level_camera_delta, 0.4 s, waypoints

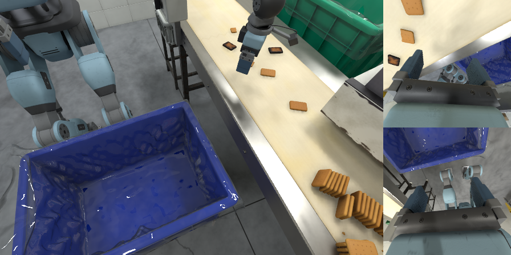R -393 227 310, 0 100 0, -94 0 -34, 94. L 169 406 526, -9 100 1, -44 -3 -90, 94. Camera 1301, -3 84 55, 100 3 0

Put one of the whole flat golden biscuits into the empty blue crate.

R500500500 L588498543500478490500
